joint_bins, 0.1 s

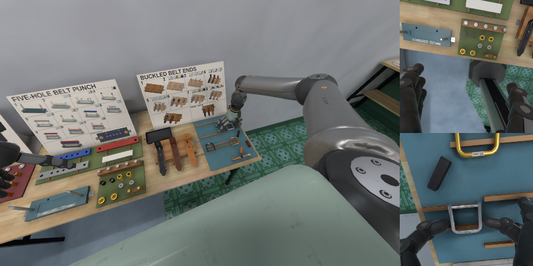R joints 79 51 -104 71 -65 2 26, 560 -417 23, 0 3 -100, 8 100 3, 50, tips 0 -36 130, 23 84 142, 0 32 131, -23 82 143. L joints 153 61 -136 128 -83 28 -123, 400 338 347, 0 0 -100, 0 -100 0, 126, tips 0 76 145, 23 -74 147, 0 -74 147, -23 -74 147. Torso joints 791. Base. Head -22 54. Camera 123 -28 708, 54 -22 -81, -37 -93 0

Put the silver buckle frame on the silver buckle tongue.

130 130 129 131 126 128 129 101 128 128 128 128 128 128 128 128 128 128 128 128 128 128 128 128 128 128 128 255 128 128 128 128 128 128 128 128 128 128 128 128 128 128 128 128 128 128
